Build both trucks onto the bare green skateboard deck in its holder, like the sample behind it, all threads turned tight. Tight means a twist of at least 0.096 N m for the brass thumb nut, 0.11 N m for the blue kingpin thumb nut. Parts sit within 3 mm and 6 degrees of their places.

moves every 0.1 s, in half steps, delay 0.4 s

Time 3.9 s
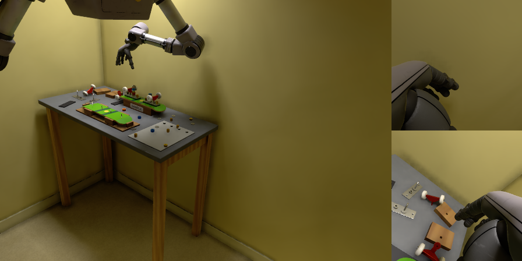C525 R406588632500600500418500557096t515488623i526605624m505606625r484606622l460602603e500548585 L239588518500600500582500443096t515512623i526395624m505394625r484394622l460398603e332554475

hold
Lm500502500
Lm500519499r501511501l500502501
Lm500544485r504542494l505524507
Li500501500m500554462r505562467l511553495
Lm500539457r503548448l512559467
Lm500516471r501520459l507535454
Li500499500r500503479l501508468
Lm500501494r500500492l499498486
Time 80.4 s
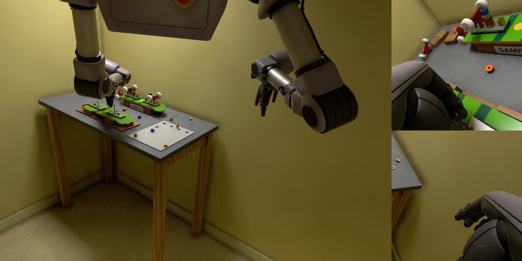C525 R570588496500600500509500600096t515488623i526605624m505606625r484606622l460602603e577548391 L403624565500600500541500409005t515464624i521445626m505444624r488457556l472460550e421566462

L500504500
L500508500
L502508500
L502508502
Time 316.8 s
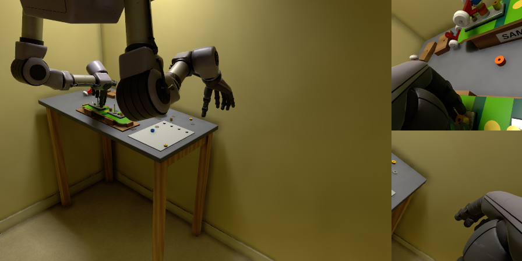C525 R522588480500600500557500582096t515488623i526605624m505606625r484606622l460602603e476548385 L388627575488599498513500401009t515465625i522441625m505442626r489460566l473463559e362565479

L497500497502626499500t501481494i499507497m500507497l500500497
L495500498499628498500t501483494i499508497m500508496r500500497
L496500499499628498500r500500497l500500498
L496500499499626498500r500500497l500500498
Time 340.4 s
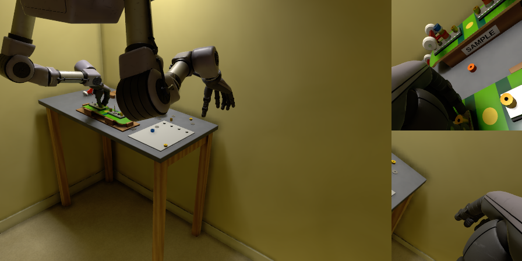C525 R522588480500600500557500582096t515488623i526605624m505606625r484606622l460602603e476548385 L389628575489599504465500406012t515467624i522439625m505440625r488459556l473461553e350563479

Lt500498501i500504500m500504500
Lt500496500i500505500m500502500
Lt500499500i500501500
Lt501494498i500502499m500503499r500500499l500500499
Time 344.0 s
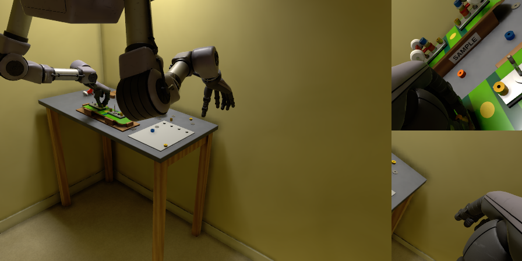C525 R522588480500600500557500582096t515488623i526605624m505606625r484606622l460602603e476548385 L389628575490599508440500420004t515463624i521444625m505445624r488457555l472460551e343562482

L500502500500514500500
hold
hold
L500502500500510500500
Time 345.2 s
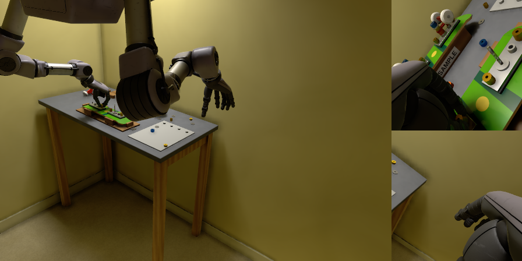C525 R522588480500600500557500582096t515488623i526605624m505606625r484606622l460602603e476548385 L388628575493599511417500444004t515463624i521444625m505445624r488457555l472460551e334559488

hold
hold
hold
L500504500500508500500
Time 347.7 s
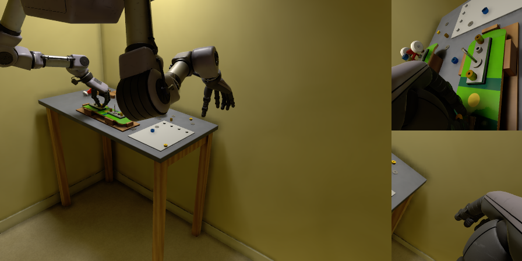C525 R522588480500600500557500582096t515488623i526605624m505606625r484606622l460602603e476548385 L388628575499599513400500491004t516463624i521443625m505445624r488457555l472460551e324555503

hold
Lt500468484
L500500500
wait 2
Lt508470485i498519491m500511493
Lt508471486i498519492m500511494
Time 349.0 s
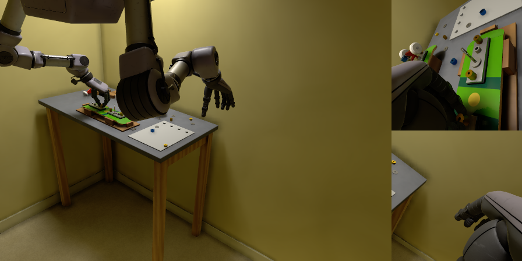C525 R522588480500600500557500582096t515488623i526605624m505606625r484606622l460602603e476548385 L388628575499599513400500492003t510463623i521442625m505447624r488457555l472460551e324555504

L504498499502392499500t501503499i500497500m500496500
L504498501501392502500i500498500
L505496502503418501500i500499500
L505496502503458501500m500500499
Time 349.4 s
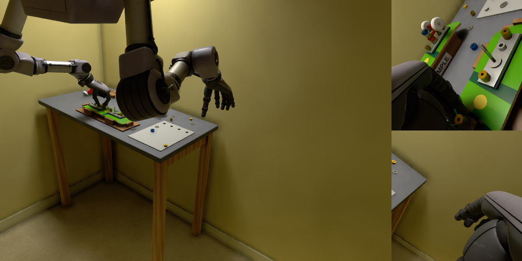C525 R522588480500600500557500582096t515488623i526605624m505606625r484606622l460602603e476548385 L388628575492599509421500439008t509466623i522440625m505444624r488457555l472460551e335560488

L498498501503488501500t500499500
Lm500501500
Lt506497501i500502500m500499501r500502510l501503508
Lt506490498i500506498m500503499r500502508l501502506
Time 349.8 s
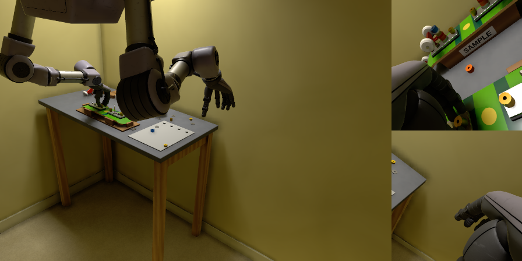C525 R522588480500600500557500582096t515488623i526605624m505606625r484606622l460602603e476548385 L389628575489599504463500407013t509468622i522438625m505441624r488457555l472460551e349563480

Lm500503499r500500502l500500501
Lt502496499i500502499m500502500r500500497l500500498
L502502499t501497500m500502500r500500497l500500498
Lt501495499i500502500m500503499r500499497l500499498
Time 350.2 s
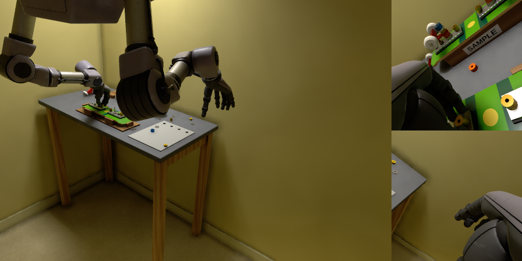C525 R522588480500600500557500582096t515488623i526605624m505606625r484606622l460602603e476548385 L389628575488599505465500406011t512467623i522440625m505441624r489459561l473462556e351563479

Lr500499497l500499498
Lt501493498i500503500m500503499l500499498
Lt501492497i500503499m500504498r500499498l500499498
L500502500t501491497i500504499
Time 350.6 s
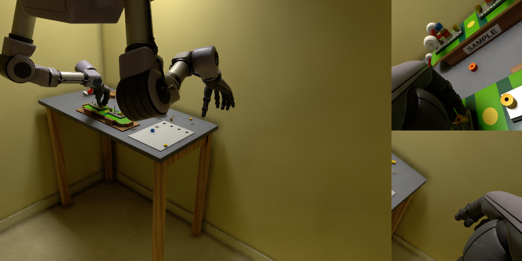C525 R522588480500600500557500582096t515488623i526605624m505606625r484606622l460602603e476548385 L389628575488599505465501406008t514465623i521442624m505442624r488459559l473461554e351563479

Lm500505498
Lt501490497i500505498m500506498
hold
Lt502480493i499509497m500510496r500500501
L501500502t504470486i499514494m500514493
Lt504470485i499515494
Lt504469485i499516494m500515492r500500499
hold
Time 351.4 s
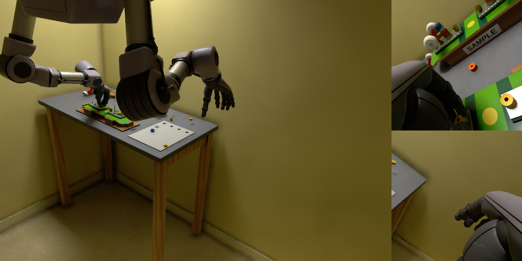C525 R522588480500600500557500582096t515488623i526605624m505606625r484606622l460602603e476548385 L389628575488599505465500406005t514463623i521443624m505444624r488457556l472460551e351563479

hold
L501502502
hold
L500504500
hold
L500504500498506501500
L500504500498514501500
L500504500500522500500
L500504500500524500500
L502504499500520500500
L502504499500514500500t502469484i499515493
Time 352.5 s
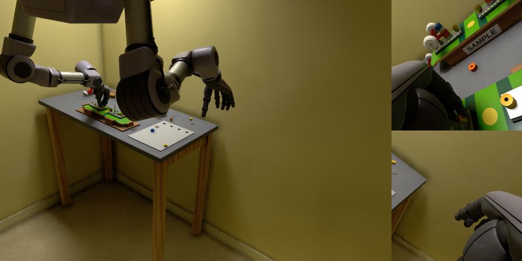C525 R522588480500600500557500582096t515488623i526605624m505606625r484606622l460602603e476548385 L389628575488599505464500407004t514463623i521444625m505444624r488457556l472460551e350563479

L502504499499510498500
L502504499500508500500
L502504499500508500500
L502504499500510500500
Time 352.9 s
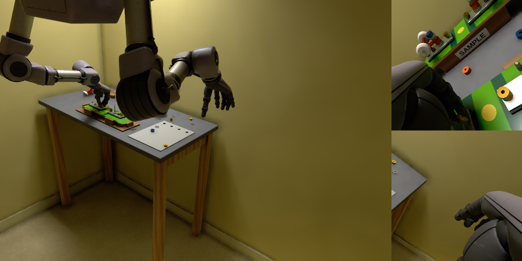C525 R522588480500600500557500582096t515488623i526605624m505606625r484606622l460602603e476548385 L389628575489599506451500413004t515463623i521444625m505445624r488457556l472460551e347562480

L502504499497512499500
L502504499498518501500t500470485i499516493m500513493
L502504499500518500500
L502504499500514500500
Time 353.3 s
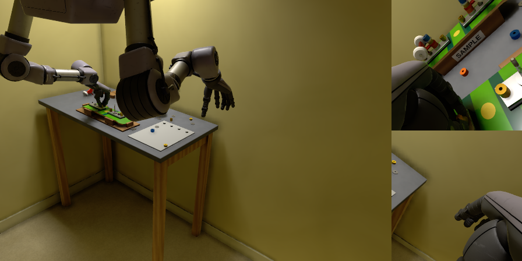C525 R522588480500600500557500582096t515488623i526605624m505606625r484606622l460602603e476548385 L389628575489599507446500416004t515463623i521443625m505445624r488457556l472460551e345562481

L502504499499510498500
L502504499499510498500
L502504499500510500500
L502504499500508500500
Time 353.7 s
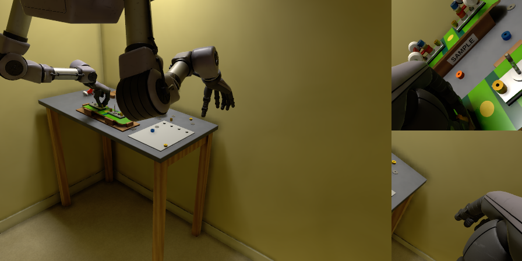C525 R522588480500600500557500582096t515488623i526605624m505606625r484606622l460602603e476548385 L389628575490599508438500422004t515463623i521443625m505445624r488457556l472460551e342562482

L502504499500508500500
L502504499500508500500
L502504499498510501500
L502504499498510501500t499470485
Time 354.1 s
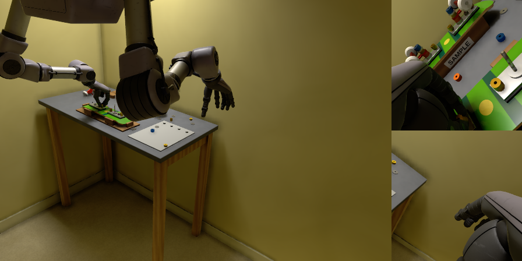C525 R522588480500600500557500582096t515488623i526605624m505606625r484606622l460602603e476548385 L389628575491599509433500426004t515463623i521443625m505445624r488457556l472460551e340561484

L502504499499510498500
L502504499499508498500
L502504499500506500500
hold
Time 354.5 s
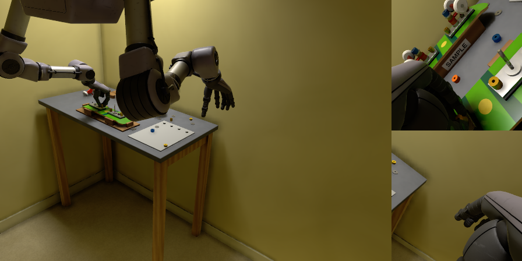C525 R522588480500600500557500582096t515488623i526605624m505606625r484606622l460602603e476548385 L388628575491599509429500430004t515463623i521443625m505445624r488457556l472460551e338561485

hold
L502500499500500500500
hold
Lt498470485m500514492
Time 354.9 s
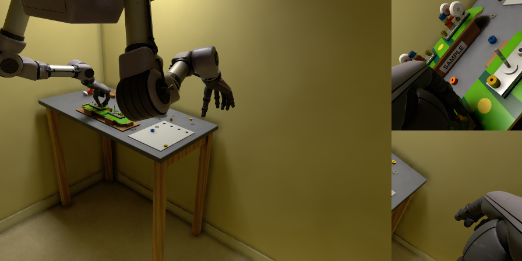C525 R522588480500600500557500582096t515488623i526605624m505606625r484606622l460602603e476548385 L388628575492599510426500433004t515463623i521443625m505445624r488457556l472460551e337560486

hold
L500500500500500500500
hold
hold
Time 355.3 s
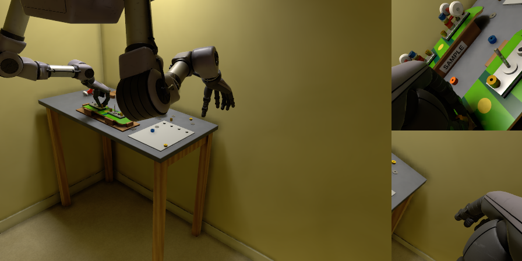C525 R522588480500600500557500582096t515488623i526605624m505606625r484606622l460602603e476548385 L388628574491599510426500433004t514463623i521443625m505445624r488457556l472460551e337560485

Lt508473488i498519492m500514493
Lt512481490i499516493
Lt512482490m500514493
Lt512482489i499516493
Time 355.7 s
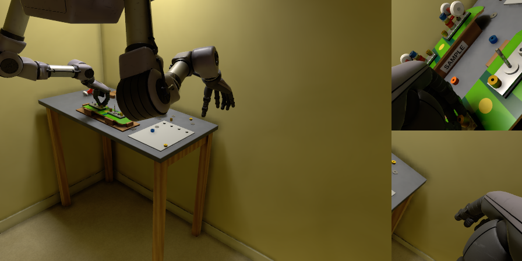C525 R522588480500600500557500582096t515488623i526605624m505606625r484606622l460602603e476548385 L389627575491599510426501432000t506452618i521445624m505448623r488457556l472460551e337560485

hold
Lt511484489m500512493
Lt509493495i499510496m500505497r500501503l500501502
Lt508510501i500498499m500493502r500503506l500501504
Lt507521504i501491501m500485504r500501506l500501504
Lt507523505i501490501r500501506l500501505
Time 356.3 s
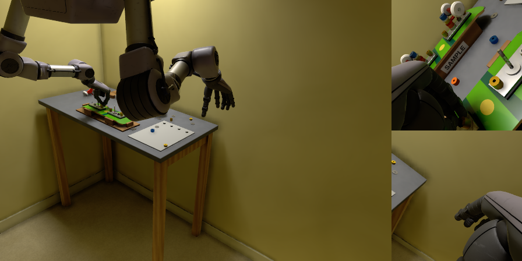C525 R522588480500600500557500582096t515488623i526605624m505606625r484606622l460602603e476548385 L389628575491599510426501433000t506451618i521446625m505446625r488457556l472460551e337560486

Lt507520506i501492501r500500505l500501504
Lt505509504i500497501m500499500l500501503
Lt502499501i500500501m500501499
Lt500495500i500501500m500502499
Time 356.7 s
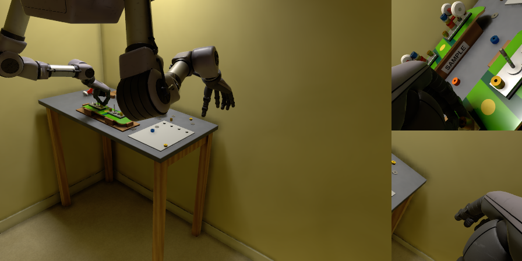C525 R522588481500600500557500582096t515488623i526605624m505606625r484606622l460602603e476548385 L389627576491599511426501433001t509458617i521443624m505440626r489460561l473461555e337560486

Lt499495500m500502499
hold
Lt499498501m500501499
Lm500501499
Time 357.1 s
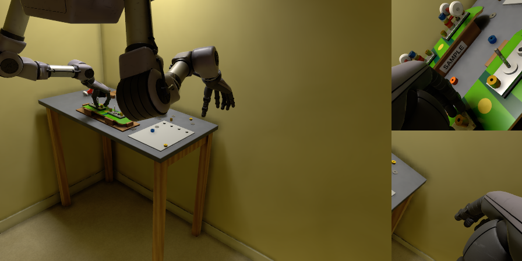C525 R522588480500600500557500582096t515488623i526605624m505606625r484606622l460602603e476548385 L388628574491599510426500433025t516475623i522436626m505434627r489460566l473462559e337560485

L500494500t500501500i500498500m500498499
L502470499500502500500m500498500
L509444501500504500500m500499500
L536430511497514499500t500500501
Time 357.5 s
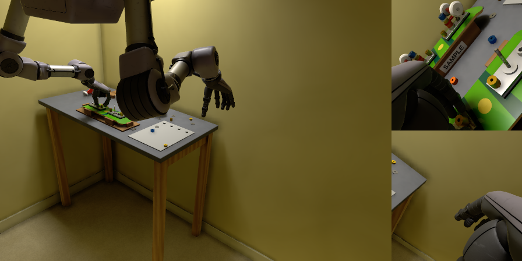C525 R522588480500600500557500582096t515488623i526605624m505606625r484606622l460602603e476548385 L388628574491599510426500433020t515471624i522437625m505436626r489460566l473462559e337560485

L566432519497526497500
L595450527495538498500
L603472527494542496500
L603482527492542496500
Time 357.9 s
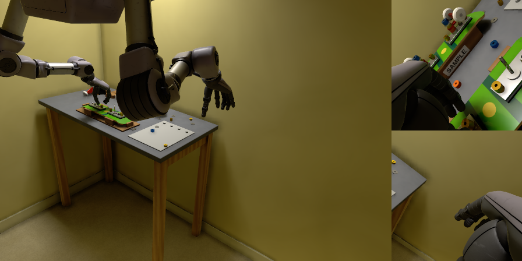C525 R522588480500600500557500582096t515488623i526605624m505606625r484606622l460602603e476548385 L389622574491599510425500434023t515472624i522435625m505434626r489460566l473462559e336560485

L585484523495536498500
L547492513497520499500
L517498505
hold
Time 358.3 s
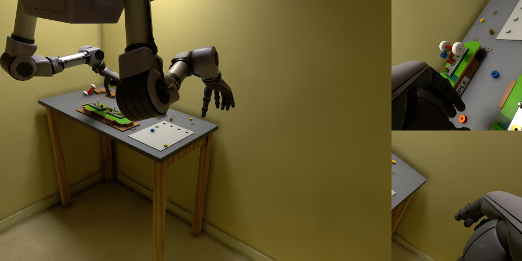C525 R522588480500600500557500582096t515488623i526605624m505606625r484606622l460602603e476548385 L409612579496600508410500456022t515472625i522435625m505434626r489460566l473462559e352567498

L500500500
B500500498
B500500488
B500500471
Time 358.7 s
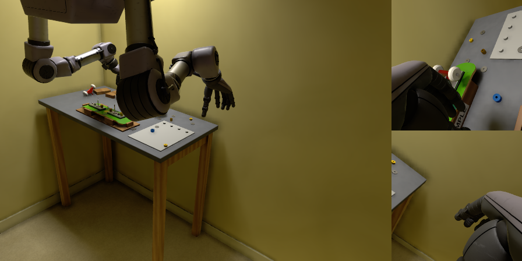C525 R522588480500600500557500582096t515488623i526605624m505606625r484606622l460602603e476548385 L417610582498600507405500468022t515472625i522435625m505434626r489460566l473462559e358568502

B500501453
B501501440
B501501434
B501501437
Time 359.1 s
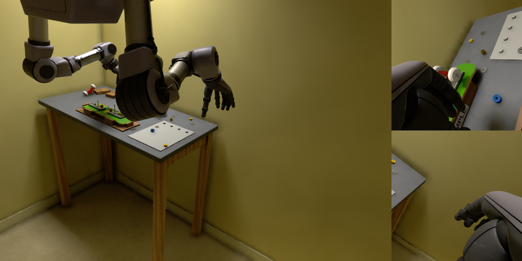C525 R522588479500600500558500582096t515488623i526605624m505606625r484606622l460602603e475548385 L419610582498600507405500468022t515472625i522435625m505434626r489460566l473462559e358568502

B500501446
B500501462
B500500482
hold
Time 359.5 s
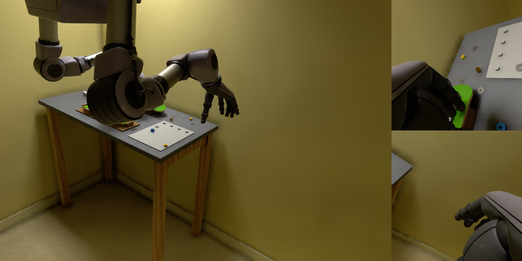C525 R523588462500600500569500572096t515488623i526605624m505606625r484606622l460602603e462548376 L436610579499600507401500483022t515472625i522435625m505434626r489460566l473462559e365568510

hold
hold
hold
hold
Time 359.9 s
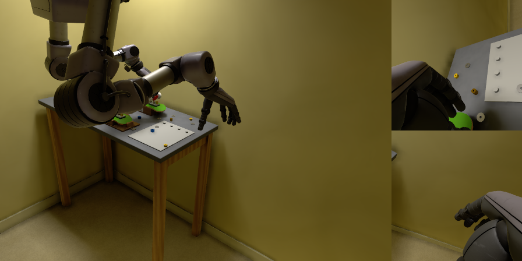C525 R522588449500600500577500563096t515488623i526605624m505606625r484606622l460602603e451548371 L449610576499600507400500495022t515472625i522435625m505434626r489460566l473462559e370568515

L522514499498508501500
L544528500497518500500
L572540500494528499500
L582550500494532499500
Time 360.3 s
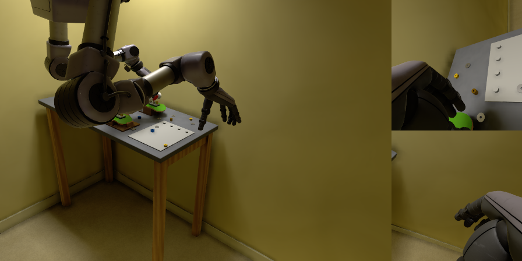C525 R522588450500600500577500564096t515488623i526605624m505606625r484606622l460602603e452548371 L449610576500600507400500494022t515472625i522435625m505434626r489460566l473462559e370568515

L589554500494536499500
L588554499494536502500
L573544499496530501500
L557532501496522501500
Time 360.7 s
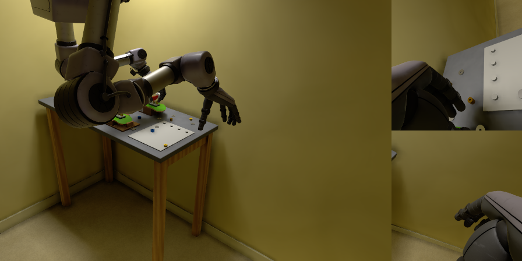C525 R522588450500600500577500564096t515488623i526605624m505606625r484606622l460602603e452548371 L459616576500600504400500509022t515472625i522435625m505434626r489460566l473462559e379569518

L527518500
L510506500500504500500
hold
hold
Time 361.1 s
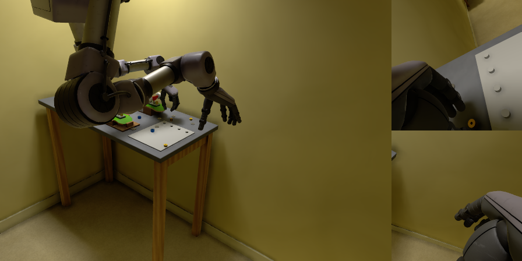C525 R522588450500600500577500564096t515488623i526605624m505606625r484606622l460602603e452548371 L476626575501600500405500531022t515472625i522435625m505434626r489460566l473462559e398567526

hold
hold
L498500501
hold
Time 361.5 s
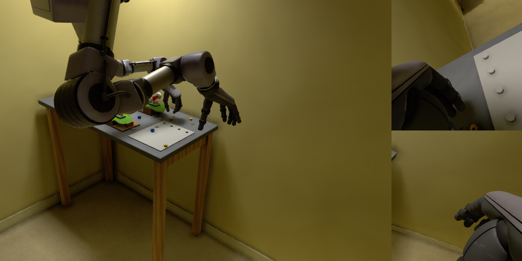C525 R522588450500600500577500564096t515488623i526605624m505606625r484606622l460602603e452548371 L478628575500600500406500534022t515472625i522435625m505434626r489460566l473462559e403565529

L498500501
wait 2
L500520500
L500540500
L500546500
L500538500
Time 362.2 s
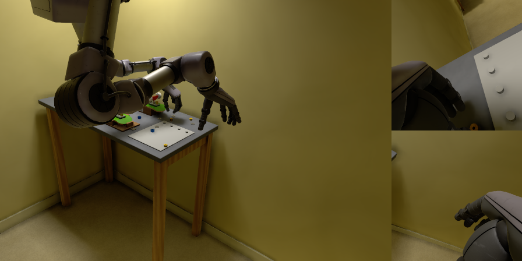C525 R522588450500600500577500564096t515488623i526605624m505606625r484606622l460602603e452548371 L478628576500600500406500534022t515472625i522435625m505434626r489460566l473462559e403565529

L500530500
L499524498
L500514500
hold
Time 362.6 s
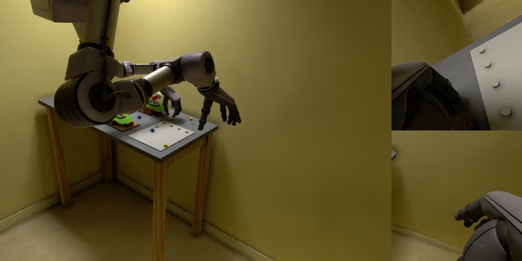C525 R522588450500600500577500564096t515488623i526605624m505606625r484606622l460602603e452548371 L478635576500600500406500534022t515472625i522435625m505434626r489460566l473462559e404565530

hold
hold
Lt500497500i500502500m500503500
Lt500494500i499505500m500506500
